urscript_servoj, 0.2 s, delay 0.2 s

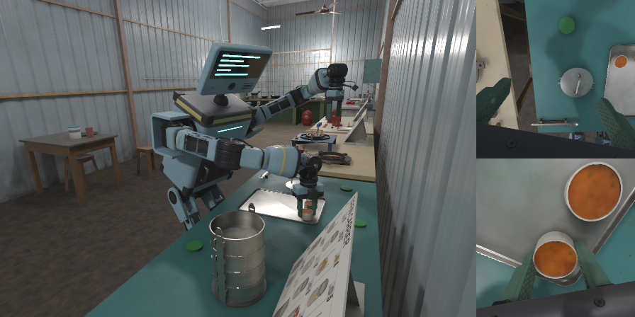R joints 111 6 -100 65 91 -79 -86, 574 -17 28, 0 0 -100, 57 82 0, 49. L joints 148 55 -95 82 -74 114 -149, 499 390 365, -1 0 -100, 0 -100 0, 110. Torso joints 415. Base. Camera 986 -897 534, -63 72 -28, 76 65 -3
servoj([1.9437, 0.1112, -1.7489, 1.1375, 1.5818, -1.3708, -1.4991]) # right
rq_move(142) # right
servoj([2.5834, 0.9528, -1.6529, 1.4391, -1.2849, 1.9908, -2.6082]) # left
rq_move(0) # left
set_torso([0.415])
set_base([0.000, 0.000, 0.0000])

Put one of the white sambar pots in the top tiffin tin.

servoj([1.9778, 0.1259, -1.7253, 1.1676, 1.5950, -1.4082, -1.4803]) # right
rq_move(161) # right
servoj([2.5837, 0.9532, -1.6528, 1.4403, -1.2845, 1.9909, -2.6075]) # left
set_base([0.000, 0.000, -0.0002])
